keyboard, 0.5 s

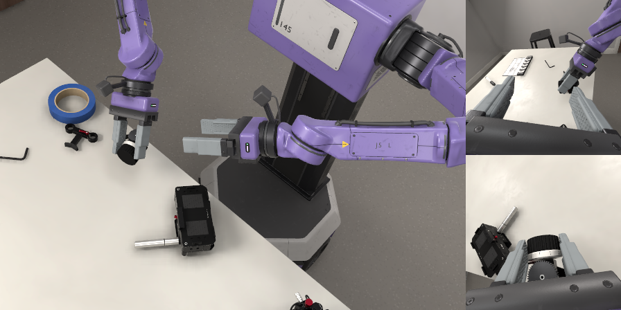R -85 984 729, -5 72 -70, -84 35 42, 49. L 55 812 651, -92 34 21, 35 42 84, 86. Camera 1840, 12 79 60, 99 -14 0

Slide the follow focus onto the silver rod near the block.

R> d12 r47 s27 k6 q5 l16 x10 L> a8 f7 w2 i15 q6 l4
